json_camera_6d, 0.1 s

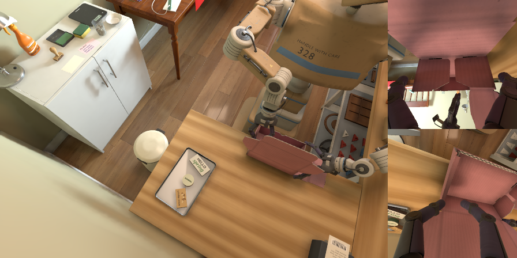R 303 42 936, -2 73 69, 98 15 -13, 30, tips 0 -22 146, 0 24 149. L 493 140 947, -65 -3 76, -48 79 -38, 126, tips 0 94 133, 0 -92 134. Base. Camera 1723, -1 -43 -90
{"right": {"position": [0.303, 0.042, 0.936], "rotation": [0.196, -0.672, 0.714, 0.980, 0.149, -0.129], "gripper": 0.030, "thumb": [0.000, -0.022, 0.146], "index": [0.000, 0.024, 0.149]}, "left": {"position": [0.493, 0.140, 0.947], "rotation": [0.594, 0.607, 0.528, -0.476, 0.794, -0.378], "gripper": 0.126, "thumb": [0.000, 0.094, 0.133], "index": [0.000, -0.092, 0.134]}, "base": [0.000, 0.000, 0.000]}

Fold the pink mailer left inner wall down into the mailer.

{"right": {"position": [0.333, 0.059, 0.936], "rotation": [-0.057, -0.681, 0.730, 0.997, -0.077, 0.006], "gripper": 0.027, "thumb": [0.000, -0.022, 0.146], "index": [0.000, 0.022, 0.147]}, "left": {"position": [0.516, 0.139, 0.930], "rotation": [0.637, 0.557, 0.533, -0.408, 0.830, -0.381], "gripper": 0.126, "thumb": [0.000, 0.083, 0.142], "index": [0.000, -0.079, 0.143]}, "base": [0.000, 0.000, 0.000]}
